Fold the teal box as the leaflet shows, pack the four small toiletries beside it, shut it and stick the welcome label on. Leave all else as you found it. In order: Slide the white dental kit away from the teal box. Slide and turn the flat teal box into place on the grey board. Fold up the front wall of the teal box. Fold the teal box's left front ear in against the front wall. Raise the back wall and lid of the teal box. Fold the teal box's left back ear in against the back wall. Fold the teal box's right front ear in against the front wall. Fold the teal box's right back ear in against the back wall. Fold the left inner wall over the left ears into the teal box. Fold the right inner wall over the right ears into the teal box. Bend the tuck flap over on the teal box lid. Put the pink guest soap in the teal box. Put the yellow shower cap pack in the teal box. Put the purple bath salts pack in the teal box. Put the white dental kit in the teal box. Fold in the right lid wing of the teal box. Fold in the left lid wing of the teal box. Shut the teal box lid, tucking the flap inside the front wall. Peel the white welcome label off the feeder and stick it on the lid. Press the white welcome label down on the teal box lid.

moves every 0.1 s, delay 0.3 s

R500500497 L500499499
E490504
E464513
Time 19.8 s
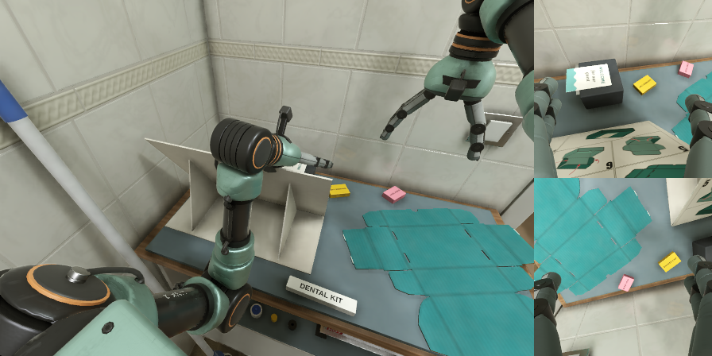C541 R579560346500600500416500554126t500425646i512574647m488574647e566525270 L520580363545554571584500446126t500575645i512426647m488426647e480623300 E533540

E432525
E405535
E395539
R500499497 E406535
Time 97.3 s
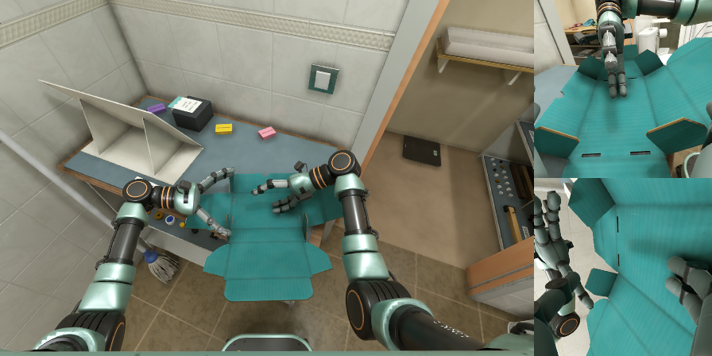C553 R503647342416553492553585506090t500446646i512553647m488553647e555624268 L478640336598517505503516401126t500592635i512410636m488409636e425627255 E500552

L500502515500500500500
L500498525494500500500
L501498527492500500500t500499500
L501503527491500500500
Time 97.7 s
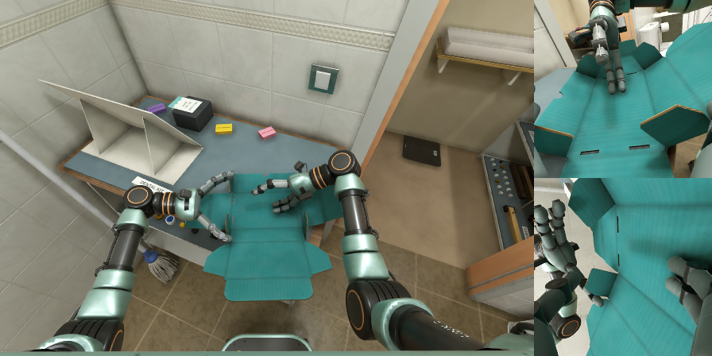C553 R503647342416553492553585506090t500446646i512553647m488553647e555624268 L478643336598517507503526403126t500592635i512410636m488409636e425628252 E500552

L500507527490500500500t500497501
L500513525488499500500t500497502
L500518522486499500500t500496502
L500522516485500500500t500496502
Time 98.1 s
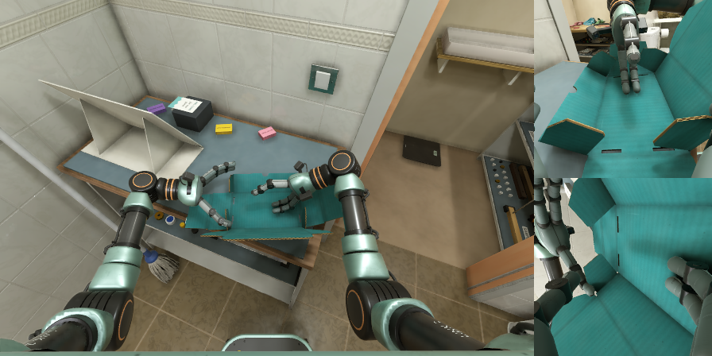C553 R503647342416553492553585506090t500446646i512553647m488553647e555624268 L478642344598517505502515401126t500594633i512410636m488409636e427625263 E500552

L501525509485500500500t500496503
L501520504490500501500
Ri500525494 L500513502
hold
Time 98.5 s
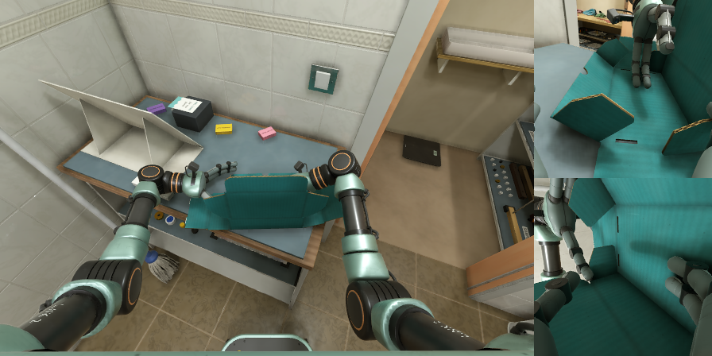C553 R503647342416553492553585506090t500446646i512553647m488553647e555624268 L478647353599516501503492400126t500592634i512410636m488409636e429619276 E500552

Lt500493505
Lm500505505
Lm500510507
Lt500493505m500522510
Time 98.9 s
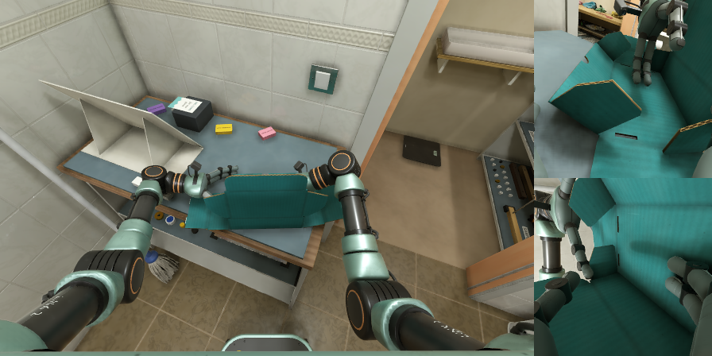C553 R503647342416553492553585506090t500446646i512553647m488553647e554624268 L478650354599517499503480402126t500595632i512410636m488409636e430616280 E500552

Lm500522510
Lm500523508
Lm500523505
Lm500523504
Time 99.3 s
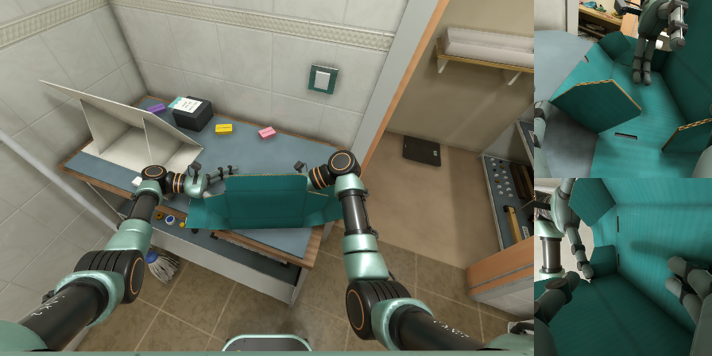C553 R503647342416553492553585506090t500446646i512553647m488553647e554624268 L478650354599517499503480402126t500594633i512410636m488423644e430616280 E500552

Lm500524502
Lm500523500
Lm500523499
Lm500523498
